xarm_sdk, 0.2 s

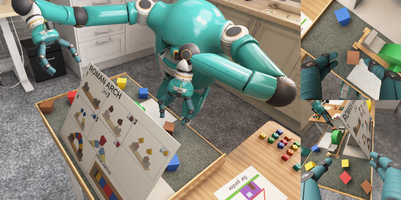R 612 -189 235, 0 72 -69, 100 0 0, 93, tips 0 -55 145, 12 54 147, -12 54 147. L 456 192 99, 33 10 -94, 32 -95 1, 63, tips 0 41 145, 12 -40 146, -12 -40 146. Base. Camera 995 423 648, -65 -41 -64, -58 81 8
right.set_servo_cartesian([612.2, -188.8, 235.0, -179.9, -46.3, 89.9])
right.set_gripper_position(625)
right.move_thumb(0.0, -55.4, 145.3)
right.move_index(11.5, 54.4, 146.9)
right.move_middle(-11.5, 54.4, 146.9)
left.set_servo_cartesian([455.6, 191.7, 98.7, 179.5, -20.0, 18.8])
left.set_gripper_position(428)
left.move_thumb(0.0, 41.0, 145.2)
left.move_index(11.5, -39.6, 146.4)
left.move_middle(-11.5, -39.6, 146.4)
base.move(0.0, 0.0, 0.0)

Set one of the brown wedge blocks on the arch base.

right.set_servo_cartesian([612.2, -189.0, 235.0, -179.9, -46.4, 90.0])
right.set_gripper_position(626)
right.move_thumb(0.0, -55.5, 145.2)
right.move_index(11.5, 54.8, 146.8)
right.move_middle(-11.5, 54.8, 146.8)
left.set_servo_cartesian([452.4, 181.9, 90.7, 179.6, -20.0, 18.8])
left.set_gripper_position(431)
left.move_thumb(0.0, 41.5, 144.9)
left.move_index(11.5, -39.9, 146.4)
left.move_middle(-11.5, -39.9, 146.4)
